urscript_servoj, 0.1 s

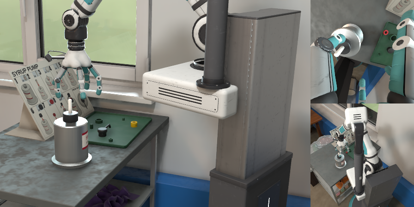R joints -16 29 112 0 40 120, 533 138 241, 0 0 -100, -23 -97 0, 128, tips 0 -72 147, 110 -36 132, 43 58 147, -42 58 147, -110 -36 132. Torso joints 822. Base. Camera -700 1194 692, 61 -74 -29, -76 -64 2
servoj([-0.2821, 0.5024, 1.9478, 0.0001, 0.6949, 2.0897])
rq_move(48)
set_thumb([0.000, -0.072, 0.147])
set_index([0.110, -0.036, 0.132])
set_middle([0.043, 0.058, 0.147])
set_ring([-0.042, 0.058, 0.147])
set_little([-0.110, -0.036, 0.132])
set_torso([0.822])
set_base([0.000, 0.000, 0.0000])

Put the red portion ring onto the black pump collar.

servoj([-0.2075, 0.5788, 1.8800, -0.0040, 0.6867, 1.7042])
rq_move(74)
set_thumb([0.000, -0.067, 0.147])
set_index([0.113, -0.037, 0.129])
set_middle([0.036, 0.049, 0.147])
set_ring([-0.036, 0.049, 0.147])
set_little([-0.112, -0.036, 0.130])
set_base([0.000, 0.000, 0.0003])
